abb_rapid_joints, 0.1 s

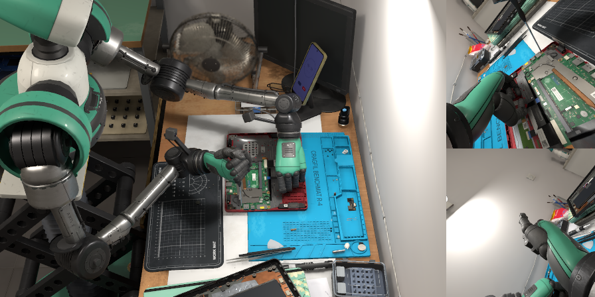R joints 11 14 -49 108 84 74 3, 489 -74 217, 91 23 33, 21 -97 10, 0, tips 54 100 77, 23 46 56, 5 45 53, -13 42 46, -28 41 44. L joints 53 4 -34 57 60 -81 -68, 555 -10 10, 0 1 -100, 6 100 1, 1, tips 18 -35 106, 18 -59 108, 7 -43 74, -10 -40 65, -21 -39 59. Torso joints 225. Base. Camera 439 -1183 1246, -2 73 -68, 100 -3 -6
T_ROB_R: MoveAbsJ [10.9,13.9,-48.7,108.1,83.9,73.9,2.9], vmax, fine, tool0;
T_ROB_R: g_MoveTo 0.0;
T_ROB_R: Set_thumb [53.7,99.7,77.5];
T_ROB_R: Set_index [23.3,46.3,55.8];
T_ROB_R: Set_middle [5.4,44.6,52.8];
T_ROB_R: Set_ring [-12.8,42.0,46.5];
T_ROB_R: Set_little [-28.4,40.7,43.5];
T_ROB_L: MoveAbsJ [53.5,3.7,-34.1,57.2,59.5,-81.4,-68.4], vmax, fine, tool0;
T_ROB_L: g_MoveTo 0.8;
T_ROB_L: Set_thumb [17.8,-35.3,106.1];
T_ROB_L: Set_index [18.2,-58.7,107.8];
T_ROB_L: Set_middle [6.5,-43.5,74.2];
T_ROB_L: Set_ring [-9.7,-39.8,65.5];
T_ROB_L: Set_little [-21.2,-39.0,59.2];
Set_torso [225.4];
Set_base [0.0,0.0,0.0];

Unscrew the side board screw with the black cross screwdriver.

T_ROB_R: MoveAbsJ [10.4,20.6,-49.3,112.0,86.8,66.2,7.9], vmax, fine, tool0;
T_ROB_R: Set_thumb [54.6,99.6,77.3];
T_ROB_R: Set_index [23.0,47.9,55.0];
T_ROB_R: Set_middle [5.3,47.4,51.6];
T_ROB_R: Set_ring [-12.5,44.0,45.9];
T_ROB_R: Set_little [-28.9,41.5,43.4];
T_ROB_L: MoveAbsJ [53.5,3.4,-34.3,56.1,59.3,-81.0,-68.8], vmax, fine, tool0;
T_ROB_L: g_MoveTo 3.2;
T_ROB_L: Set_thumb [17.9,-35.4,106.1];
T_ROB_L: Set_index [17.2,-62.4,110.7];
T_ROB_L: Set_middle [6.5,-43.9,74.8];
T_ROB_L: Set_ring [-9.7,-39.8,65.6];
T_ROB_L: Set_little [-20.7,-38.4,58.6];
Set_base [-0.2,0.0,0.0];
